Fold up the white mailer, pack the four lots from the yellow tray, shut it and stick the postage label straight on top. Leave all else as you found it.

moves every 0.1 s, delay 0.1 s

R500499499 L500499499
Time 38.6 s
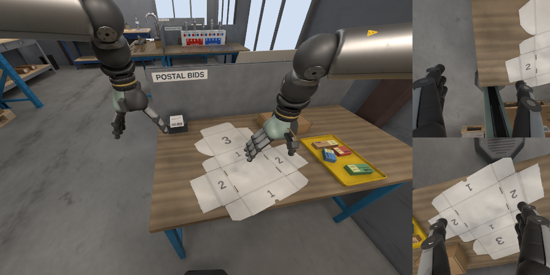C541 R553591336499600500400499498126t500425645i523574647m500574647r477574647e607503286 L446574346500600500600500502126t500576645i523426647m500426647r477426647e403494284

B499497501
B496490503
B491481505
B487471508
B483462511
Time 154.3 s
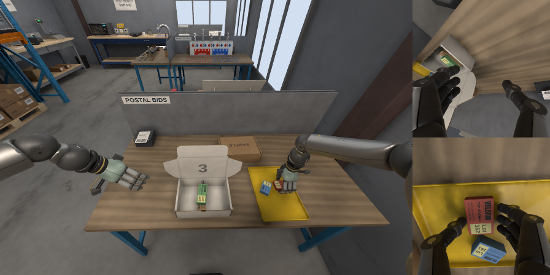C541 R601677357500600500505500400054t500465645i523537647m500536646r477537647e616561299 L426630339542586529423516562079t500549645i523452646m500452646r477452647e356558256

Rt500501500m500499500r500499500
Rt500504500i500495500m500496500r500496500
Rt500505500i500493500m500493500r500493500
Ri500490500m500490500r500489500
Rt500499500i500499500m500501500r500495500
Rt500505499i500499499m500499499r500500499
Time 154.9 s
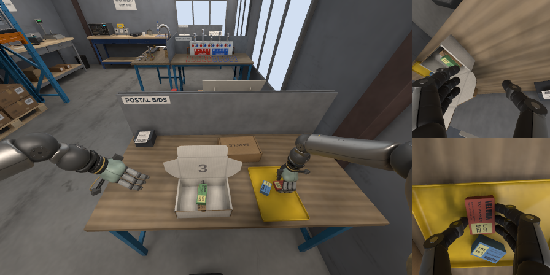C541 R601677357500600500505500400047t500467645i523531647m500531647r477531647e617561299 L426630339542586529423516562079t500549645i523452646m500452646r477452647e356558256

Rt500513497i500497499m500498499r500499499
Rt500519495i500493498m500492498r500495498
Rt500517496r500493499
Ri500491498m500491498r500491498
hold
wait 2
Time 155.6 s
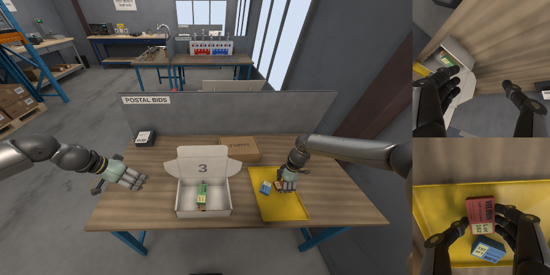C541 R601677357500600500505500400044t500469644i523531647m500531646r477531646e617561299 L426630339542586529423516562079t500549645i523452646m500452646r477452647e356558256

hold
R499499499
hold
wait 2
R500487499
R499473499
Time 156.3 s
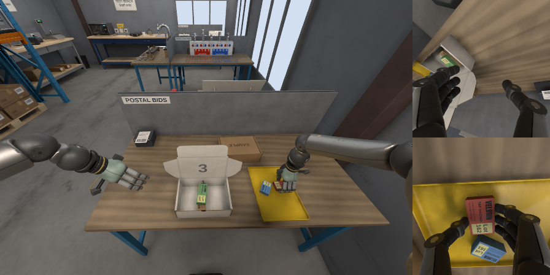C541 R601677357500600500505500400044t500469645i523531647m500531646r477531646e617561299 L426630339542586529423516562079t500549645i523452646m500452646r477452647e356558256

R493463499501500501500
R486458498502500503500
R474457498502500504500
R465461495502501504500e503482496
R456466489502501505500e500485498
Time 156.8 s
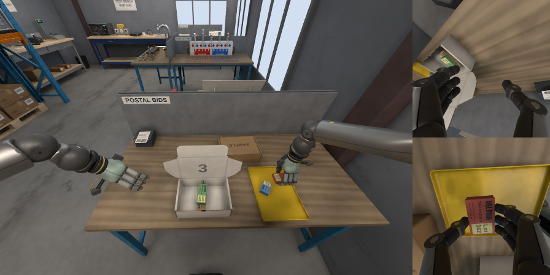C541 R592657357496600503504503400044t500469645i523531647m500531646r477531646e621552294 L426630339542586529423516562079t500549645i523452646m500452646r477452647e356558256

R451471482502500505500
R449479476502500504500
R449486471501501503500
R449493467
R451498466499501500500e484497516
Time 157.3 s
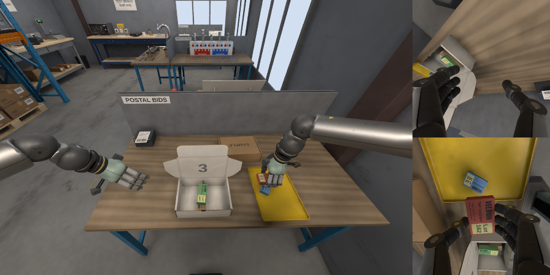C541 R566645345489599507503507400044t500469645i523531647m500531646r477531646e623546292 L426630339542586529423516562079t500549645i523452646m500452646r477452647e356558256

R452499467498501498500
R454499472498501498500
R453500481498500498500
R450502492498500497500
R448505501498500497500
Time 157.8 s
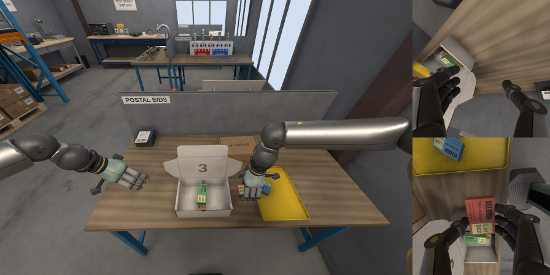C541 R540645332493600504502504400044t500469645i523531647m500531646r477531646e610545304 L426630339542586529423516562079t500549645i523452646m500452646r477452647e356558256

R443508506498500497500e437503532
R443510512498500496500 Le500497502
R447510516498500496500
R468506511
R490503503
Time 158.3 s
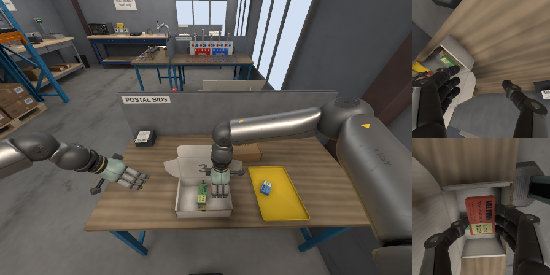C541 R511649338500600500502500400044t500469645i523531647m500531646r477531646e578547319 L427630339542586529423516562079t500549645i523452646m500452646r477452647e357557256

hold
hold
hold
hold
R500516500
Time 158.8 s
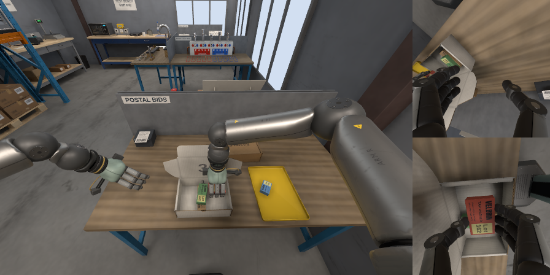C541 R510650338500600500502500400044t500469645i523531647m500531646r477531646e574548320 L426630339542586529423516562079t500549645i523452646m500452646r477452647e356557256

R501532500
R502539500
R501538500
R501537498
R501533498
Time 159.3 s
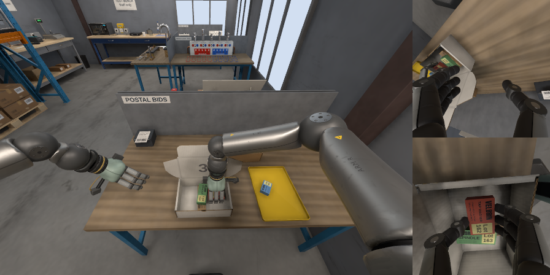C541 R510667339500600500502500400044t500469645i523531647m500531646r477531646e572558321 L427630339542586529423516562079t500549645i523452646m500452646r477452647e356557256

R501525499
R500515499t500511497i500493499m500493499r500494499
R501506499t500504500i500498500m500498500r500498500
Rt500499500i500501500m500501500r500501500
hold
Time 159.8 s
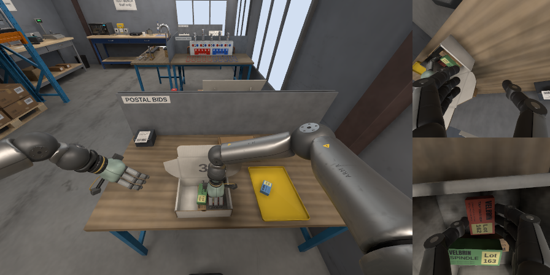C541 R510677339500600500502500400046t500468645i523532647m500532646r477532647e570566320 L427630339542586529423516562079t500549645i523452646m500452646r477452647e356557256

Ri500501500m500501500r500501500
Rt500499500i500501500m500501500r500501500
Rt500498500i500503500m500503500r500503500
Rt500496500i500504500m500504500r500504500
Ri500503500m500503500r500503500
Ri500501500m500501500r500501500
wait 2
R501472499t500499500
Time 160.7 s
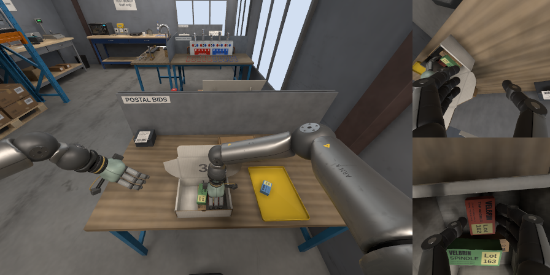C541 R511677339500600500502500400055t500464645i523536647m500536646r477536647e570566321 L427630339542586529423516562079t500549645i523452646m500452646r477452647e356557256

R502445499e509464502
R507437498
R514445495t500498500i500501500m500501500r500501500
R524460492500504502500t500497500i500502500m500502500r500502500
R534475489501508504500t500498500
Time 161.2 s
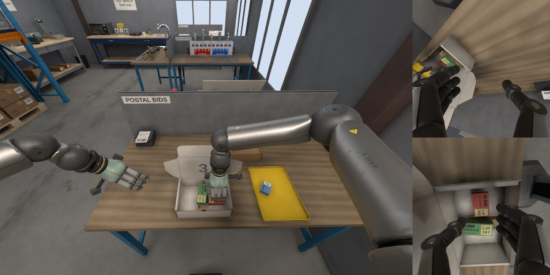C541 R513654338500600501502501400056t500463645i523536647m500536646r477536647e577551320 L427630339542586529423516562079t500549645i523452646m500452646r477452647e356557256

R547484486502511505500t500495500i500505500m500505500r500505500
R553487485502512505500t500498500i500502500m500502500r500502500
R549492489501514504500t500495500i500504500m500504500r500504500e551497471
R541496494500518503500i500503500m500503500r500503500e540499474
R529499500499522503500e528503480
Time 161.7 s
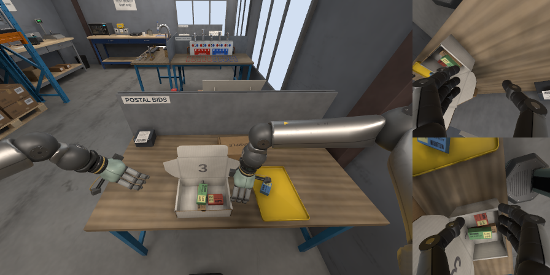C541 R533645332493600504484503401062t500459645i523539647m500539646r477539647e606547307 L426630339542586529423516562079t500549645i523452646m500452646r477452647e356557256

R520501505498525502500e516504488
R517502508497526501500
R516501510497527501500
R516502512498527502500
R516502513498527502500
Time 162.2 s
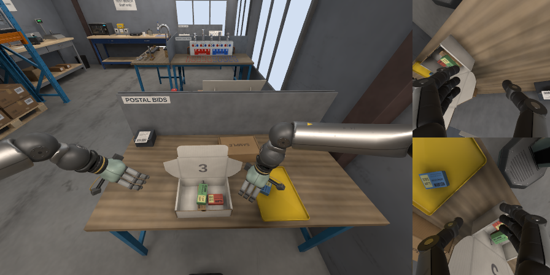C541 R548645334490599505439498421068t500456645i523542647m500542646r477542646e616549300 L426630339542586529423516562079t500549645i523452646m500452646r477452647e356557256

R517503514497527501500
R516503515497527501500
R515503515498527502500e501502498
R515503514498527502500
R516504514498527502500
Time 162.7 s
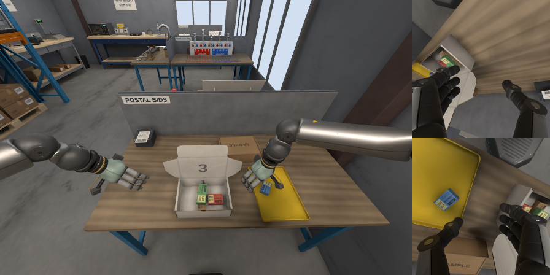C541 R556647343490599505408493460068t500456645i523542647m500542646r477542646e618551297 L426630339542586529423516562079t500549645i523452646m500452646r477452647e356557256

R516505512498527501500
R517504511498527501500
R520506511497527500500
R526511512497527498500
R530515513496525495500
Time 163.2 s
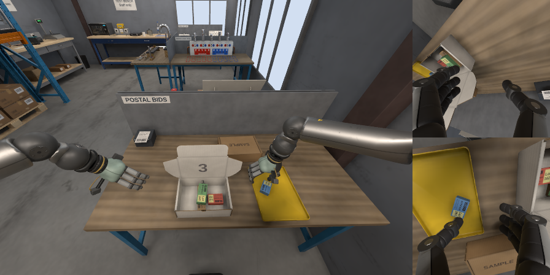C541 R566650350490599505401490511068t500456645i523542647m500542646r477542646e620554296 L426630339542586529423516562079t500549645i523452646m500452646r477452647e356557256

R534520512495526494500e490508510
R532521511496524495500e490508510
R521514506498515496500e492505508
R508505501
hold
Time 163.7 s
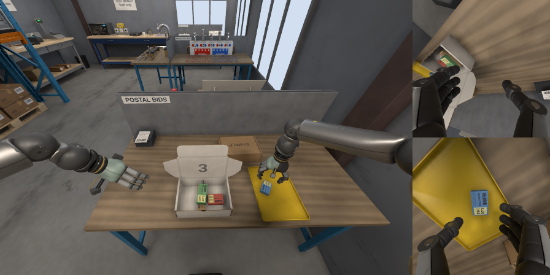C541 R581659355500600500414500551068t500456645i523542647m500542646r477542646e616557299 L426630339542586529423516562079t500549645i523452646m500452646r477452647e356557256

hold
R500515499
R500531499t500502500i500498500m500498500r500498500
R500531498t500504500
R500520499t500502500i500499500r500499500
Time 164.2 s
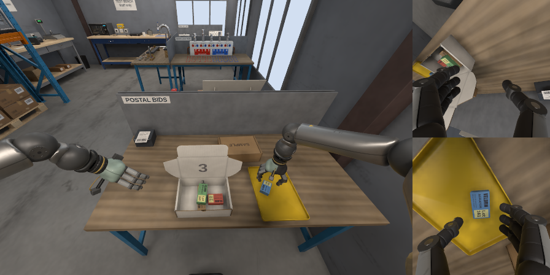C541 R581666356500600500414500551068t500456645i523542647m500542646r477542646e615561300 L426630339542586529423516562079t500549645i523452646m500452646r477452647e356557256

R500514499m500499500
R500512498t500504500i500497500m500497500r500497500
R500511499t500501500i500499500m500499500r500499500
R501511499t500504500i500495500m500495500r500495500
R501507499t500504500i500498500m500498500r500498500
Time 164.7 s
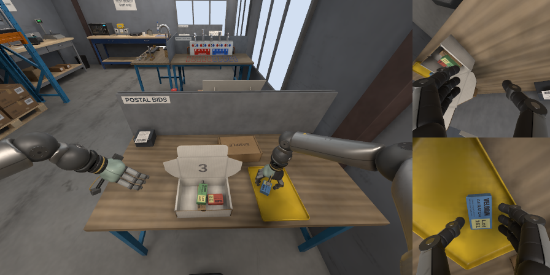C541 R581675356500600500414500551062t500460645i523539647m500539646r477540647e613565301 L426630339542586529423516562079t500549645i523452646m500452646r477452647e356557256

Rt500511499i500495500m500495500r500495500
R500499499t500502500i500498500m500498500r500498500
Rt500503500i500497500m500498500r500497500
Rt500507499i500494499m500494499r500494499
Rt500503500i500497500m500497500r500497500
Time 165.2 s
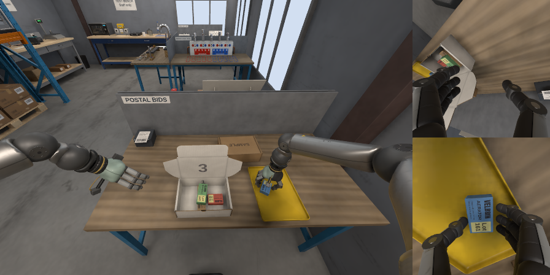C541 R581677356500600500414500551052t500466645i523536647m500535646r477536647e613567301 L426630339542586529423516562079t500549645i523452646m500452646r477452647e356557256

Rt500504500i500495500m500495500r500495500
Rt500504501i500495501m500496501r500496501
Ri500495500m500496500r500495500
Rt500499500i500495500m500495500r500495500
Rt500504499i500498499m500498499r500498499
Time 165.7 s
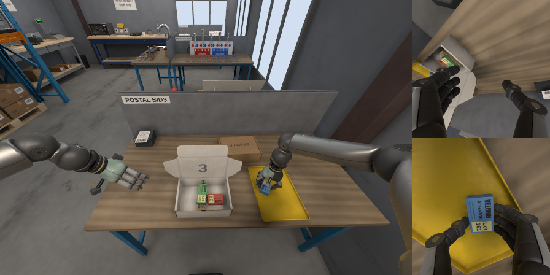C541 R581677356500600500414500551042t500470645i523530647m500530647r477530647e613567301 L426630339542586529423516562079t500549645i523452646m500452646r477452647e356557256

Rt500510497i500495499m500496499r500496499
Rt500517495i500494498m500495498r500494498
Rm500494499
Rt500516496i500492498m500493499r500492499
Rt500515496i500491498m500492499
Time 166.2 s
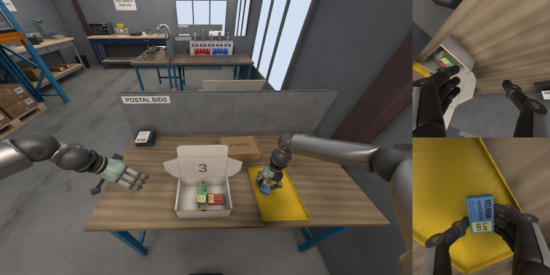C541 R581677356500600500414500551040t500472644i523529647m500529646r477529646e613567301 L426630339542586529423516562079t500549645i523452646m500452646r477452647e356557256

hold
Rr500491498
R500497499
R500485499
R498471499500499501500
R488457499501492502500e506476497
R477451498503483504500
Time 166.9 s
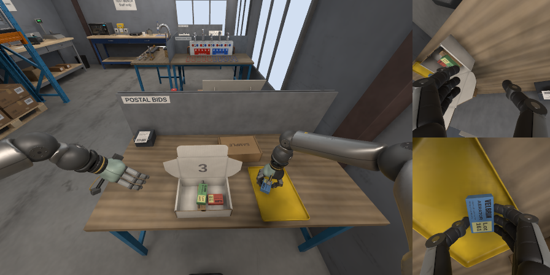C541 R581671356500600500414500551040t500472644i523529647m500529646r477529647e614564300 L426630339542586529423516562079t500549645i523452646m500452646r477452647e356557256

R473455497503478504500
R476467494503476503500
R482477490503475502500
R486481486503474501500
R489485482503474501500
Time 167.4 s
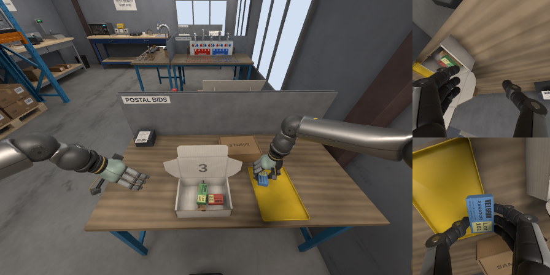C541 R569651354493600505401493514040t500472644i523529647m500529646r477529647e618553298 L426630339542586529423516562079t500549645i523452646m500452646r477452647e356557256

R489486480504474502500
R488489479503474502500e508493492
R487492481503474501500e504492496
R487496484503474500500
R487498486502474499500
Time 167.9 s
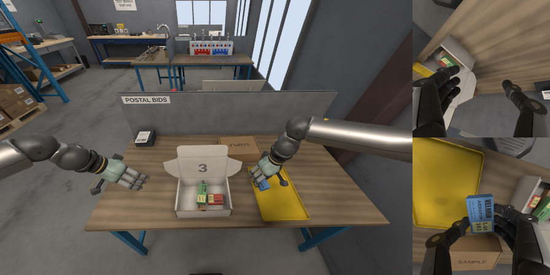C541 R561645344488599507407492465040t500472644i523529647m500529646r477529647e622550294 L426630339542586529423516562079t500549645i523452646m500452646r477452647e356557256

R486499487502474498500
R486499487502474497500
R485499487502474497500
R485499487501474498500
R485499489502474498500e489495510
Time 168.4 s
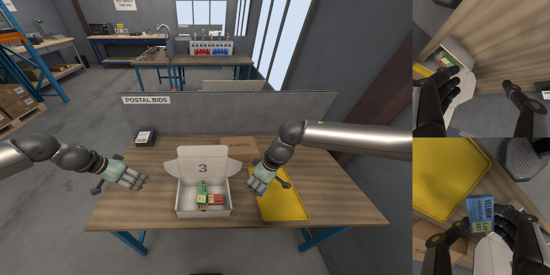C541 R554645337490599506435498424040t500472644i523529647m500529646r477529647e619549296 L426630339542586529423516562079t500549645i523452646m500452646r477452647e356557256

R484500490502474498500e488494511
R483499492502475498500
R481499492502475497500
R472500495501478497500
R461502498500482497500
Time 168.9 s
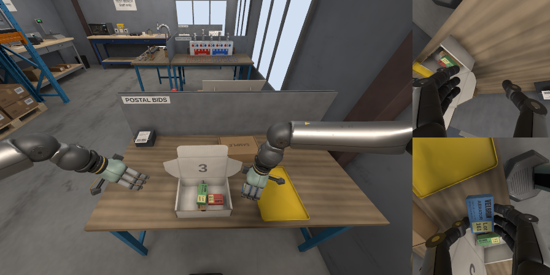C541 R545645333492600505477503403039t500472644i523529647m500529646r477529647e613546302 L426630339542586529423516562079t500549645i523452646m500452646r477452647e356557256

R448505503499488496500e444499534
R441508507498493496500e434501533
R436510512498494496500
R442511514499495497500
R463506510
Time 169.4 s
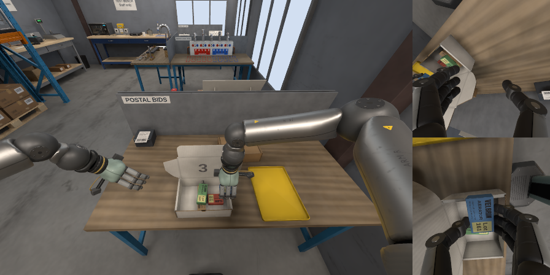C541 R517648336498600501499501400039t500472644i523529647m500529646r477529647e583547318 L426630339542586529423516562079t500549645i523452646m500452646r477452647e356557256

R490501502
hold
hold
R501499499500500500500
hold
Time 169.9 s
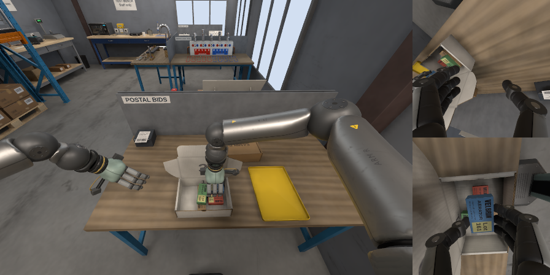C541 R508650338499600501502501400039t500472644i523529647m500529646r477529647e573549321 L427630339542586529423516562079t500549645i523452646m500452646r477452647e356557256

R500509500
R501527499
R502540499
R502542499
R502536499
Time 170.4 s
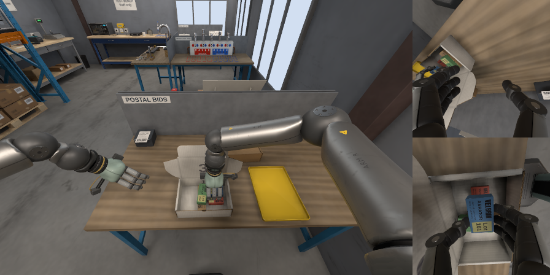C541 R508660339500600500502500400039t500472644i523529647m500529646r477529647e571555321 L427630339542586529423516562079t500549645i523452646m500452646r477452647e356557256

R501524498
R500511499t500507498i500496499m500496499r500496499
R501503499t500499500i500499500m500499500r500499500
Ri500501500m500501500r500501500
hold
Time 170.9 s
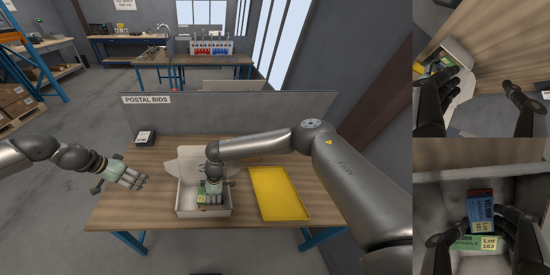C541 R508672339500600500502500400041t500471644i523529647m500529646r477529647e569563321 L427630339542586529423516562079t500549645i523452646m500452646r477452647e356557256

Rt500500499i500502500m500502500r500502500
Rt500499500
Rt500498500i500503500m500503500r500503500
Rt500497500
Rt500498500
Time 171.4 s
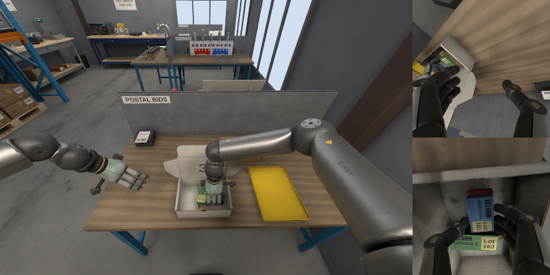C541 R508672339500600500502500400045t500469644i523531647m500531647r477532647e569563321 L427630339542586529423516562079t500549645i523452646m500452646r477452647e356557256

Rt500498500
hold
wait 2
R502475498r500499500e503482501 L520496504502500500500
R504451497t500499501e509466501 L538493509503500500500
R509443495 L544493515504500500500
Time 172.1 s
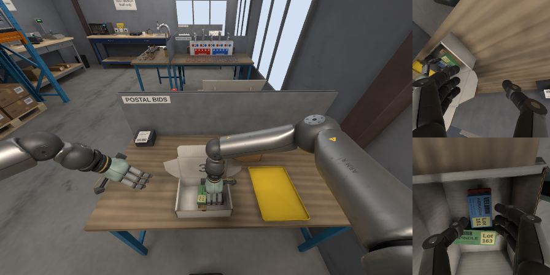C541 R508668338500600500502500400049t500467644i523533647m500533647r477533647e570560321 L429630339542586530423516562079t500549645i523452646m500452646r477452647e357557258

R516451491t500497500i500501500m500501500r500502500 L542496521503500500500
R524462491500505503500i500502500m500502500 L536498528502500500500
R532474492501510506500i500501500m500501500 L529498531
R544482492501513509500t500497500i500504500m500504500r500504500 L516499519
R554485492501514510500t500498500i500502500m500502500r500502500 L506498506
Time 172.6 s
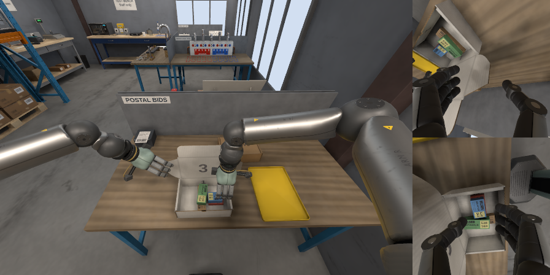C541 R520644334494600502492502400053t500464645i523534647m500534646r477534647e587546317 L450628353542584533424513563079t500549645i523452646m500452646r477452647e366559277

R557485491501515510500t500495500i500505500m500505500r500505500
R553485493502515510500t500498500i500501500m500501500r500501500e564501451
R540485499502517511500t500495500i500504500m500504500r500504500
R526485504502519512500t500498500i500502500m500501500r500501500
R517484512502520513500t500495500i500505500m500505500r500505500
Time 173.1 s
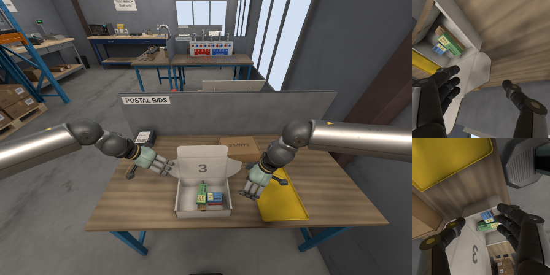C541 R544637333475596510463501407061t500460645i523538647m500538646r477538647e621547294 L450628354542584534423513563079t500549645i523452646m500452646r477452647e366560279

R513483519502520513500t500499500i500502500m500502500r500501500
R511483523502520513500t500496500i500504500m500505500r500504500 L500500499
R508485524502519513500t500499500i500501500m500501500r500501500
R504490524502517512500t500495500i500504500m500504500r500505500
R499495524502515510500t500494500i500506500m500506500r500506500
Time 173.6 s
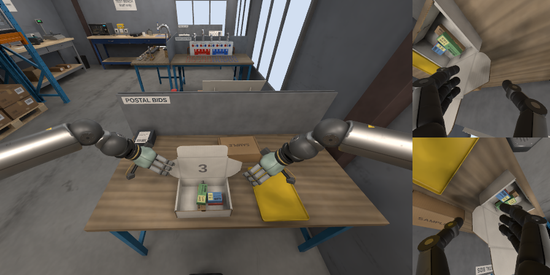C541 R550628344459588526433491426068t500457645i523542647m500542647r477542647e633550278 L450628354542584533423513563079t500549645i523452646m500452646r477452647e366560279

R488497525502509506500t500494500r500506500
R477499524e482496528
R480499517e483494525
R489499509e491499513
hold
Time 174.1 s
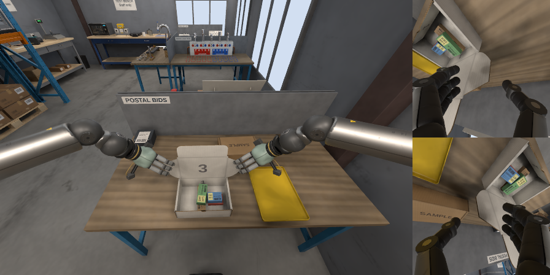C541 R543627356456584532426487434079t500451645i523547647m500548647r477548647e630550284 L450629354542584533423513563079t500549645i523452646m500452646r477452647e366560279

R501498498500500500500
hold
hold
R499500499
hold
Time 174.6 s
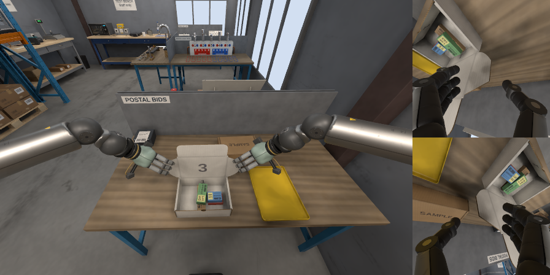C541 R543626356456584532426487434079t500451645i523548647m500548647r477548647e629550285 L450627354542584534423513563079t500549645i523452646m500452646r477452647e366559279

hold
R499500498
hold
hold
hold
R484500502 L515499502
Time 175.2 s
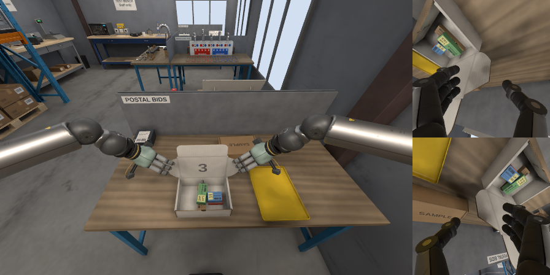C541 R543627356456584532426487434079t500451645i523548647m500548647r477548647e629550285 L450627354542584533423513563079t500549645i523452646m500452646r477452647e366559279

R468501504 L530499505
R467503504 L530500506499499500500
R473503503499500500500m500499500 L523501504t500498500i500502500m500501500r500501500
R483502500499501500500 L513500500499497500500t500497500
R491501498499502500500t500502500i500498500m500498500r500499500 L504499498498494500500t500493500i500504500m500504500r500503500
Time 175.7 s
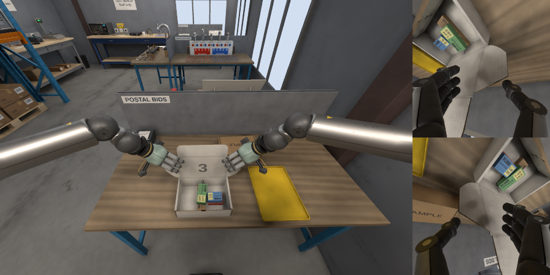C541 R530628358457585531426486434079t500451645i523548647m500548647r477548647e621550294 L462628356542585533423514562079t500549645i523452646m500452646r477452647e373561287

R496500497498504500500t500503500i500499500m500499500 L501499497497491500500t500498500m500503500
R499500498497507500500t500508500i500497500m500497500r500497500 L501501497496490501500t500497500i500504500m500505500r500505500
R500501499497509499500t500502500m500497500 L501502497495489501500t500498500i500504500m500504500r500505500
R500502498496510499500t500503500i500495500m500495500r500495500 L501502497494488501500t500497500i500505500m500505500r500505500
R499501497494512499500t500503500i500495500m500495500r500495500e490496509 L501501495491486501500t500495500i500504500m500505500r500505500
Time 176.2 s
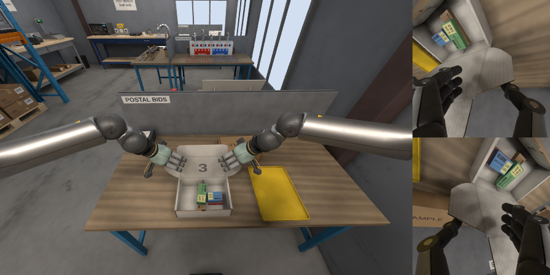C541 R528629358459586531421484441074t500455645i523546647m500546647r477546647e618551298 L463628356537587534415516550071t500545645i523457646m500456646r477456647e376561291

R499501495493513498500t500504500i500495500m500495500r500495500 L502500493489485502500t500494500m500503500r500503500
R499500494491515498500t500505500i500495500m500495500r500495500 L503500491487483502500t500484498i500507499m500507499r500508499
R498500492488516497500t500502500i500499500m500499500r500499500 L504501490487483502500t500475495i500512498m500511498r500513498
R497500491487516498500t500507500i500497500m500497500r500496500 L505501491489485499500t500475494i500512498m500512498r500514498
R497501490488516499500t500513498i500494499m500494499r500493499 L506500491492486495500t500475493i500514498m500514498r500517498
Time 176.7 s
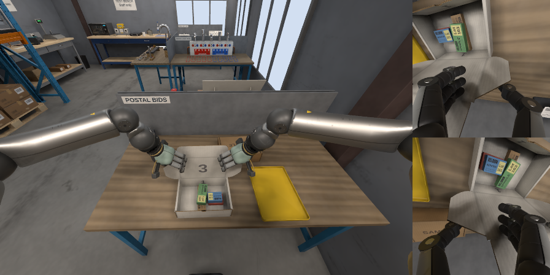C541 R527630356470592526408479467063t500458645i523539647m500539647r477542647e612549303 L464630352525594524404521518052t500535644i523465646m500465646r477462646e383559299

R496501489491515502500t500516498i500493499m500493499r500492499 L506499490494486493500t500480494i500513499m500513499r500515498
R495500489493514504500t500516497i500491499m500491499r500490499 L507498490495487493500t500486497e497502497
R495500490494513506500t500515497i500492499m500492499r500489499 L507498492496488490500t500493499i500506500m500506500r500507500
R495500491494512507500t500514497i500492499m500492499r500490499 L507498494497490486500t500497501i500503501m500503501r500503501
R494500492495511511500t500513498i500493500m500493500r500491500 L507499495498492481500t500501501i500499501m500499501r500499501
